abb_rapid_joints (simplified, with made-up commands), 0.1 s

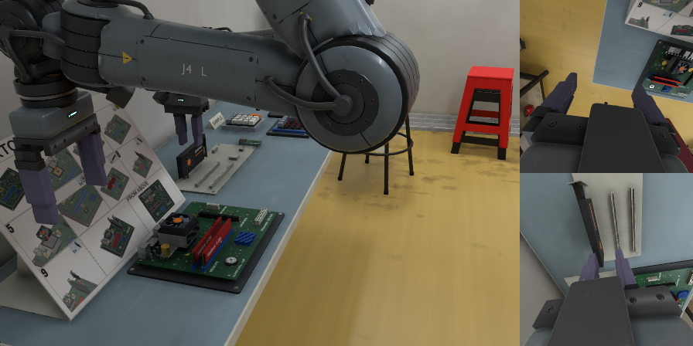R joints -17 -5 20 103 -19 -86 91, 311 -331 110, 0 0 -100, -100 5 0, 30. L joints -38 6 -5 142 7 -103 0, 212 242 265, 0 0 -100, 0 -100 0, 94. Torso joints 714. Base. Camera -187 721 550, 27 -86 -42, -96 -27 -5
T_ROB_R: MoveAbsJ [-16.6,-4.8,20.2,103.4,-18.7,-85.9,90.8], v10, fine, tool0;
T_ROB_R: g_MoveTo 30.2;
T_ROB_L: MoveAbsJ [-38.4,5.7,-4.5,141.6,7.3,-103.0,-0.1], v10, fine, tool0;
T_ROB_L: g_MoveTo 94.0;
Set_torso [714.4];
Set_base [0.0,0.0,0.0];

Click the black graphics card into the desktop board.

T_ROB_R: MoveAbsJ [-12.6,-3.8,24.5,99.8,-25.9,-86.2,94.0], v300, fine, tool0;
T_ROB_L: MoveAbsJ [-38.4,5.7,-4.4,141.6,7.3,-102.9,-0.2], v10, fine, tool0;
Set_base [0.0,0.1,0.0];
